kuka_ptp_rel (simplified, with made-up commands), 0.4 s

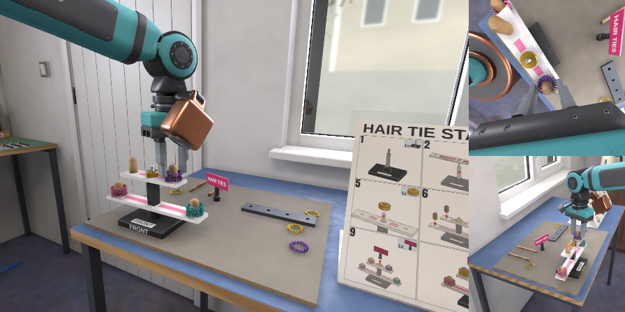R joints 26 -5 111 0 75 87, 541 -234 909, 0 0 -100, 92 -40 0, 37. Camera 124 -531 1059, 91 35 -23, 36 -93 3

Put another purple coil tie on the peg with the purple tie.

PTP_REL {A1 0.01, A2 0.01, A3 0.05, A4 0.00, A5 -0.07, A6 -0.01}
GRIP(32.9)
